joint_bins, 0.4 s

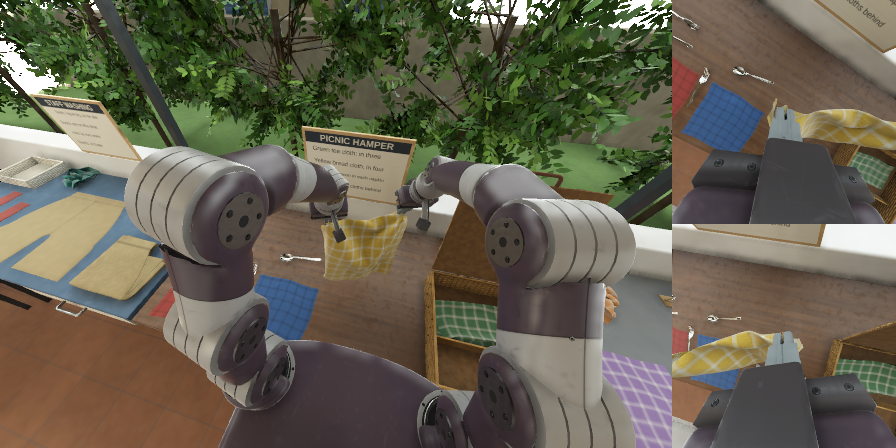R joints -13 12 23 83 13 37 -18, 548 -46 401, 40 23 -89, 39 -92 -6, 3. L joints -12 5 3 120 -28 31 55, 456 162 399, 43 15 -89, 37 -93 2, 2. Torso joints 808. Base. Head 15 48. Camera 18 21 882, 64 17 -74, 26 -97 0

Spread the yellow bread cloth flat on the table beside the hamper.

131 147 122 108 134 151 82 16 107 120 133 135 120 154 192 0 128 128 128 128 128 128
